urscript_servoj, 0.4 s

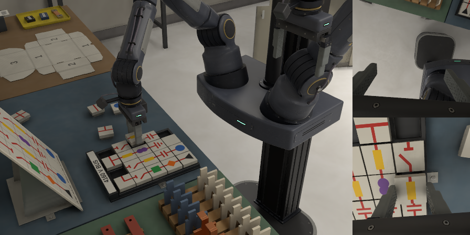R joints -15 48 2 90 -26 52 43, 504 -78 57, 0 1 -100, -16 -99 -1, 47. L joints -16 -14 -8 91 -23 105 3, 282 321 395, 0 0 -100, 0 -100 0, 110. Torso joints 586. Base. Camera 1011 849 850, -48 -66 -57, -80 60 -4
servoj([-0.2573, 0.8290, 0.0366, 1.5652, -0.4571, 0.9018, 0.7570]) # right
rq_move(146) # right
servoj([-0.2779, -0.2512, -0.1359, 1.5865, -0.3942, 1.8374, 0.0486]) # left
rq_move(0) # left
set_torso([0.586])
set_base([0.000, 0.000, 0.0000])

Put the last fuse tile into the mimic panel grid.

servoj([-0.2547, 0.8537, 0.0256, 1.5754, -0.4633, 0.8662, 0.7706]) # right
rq_move(111) # right
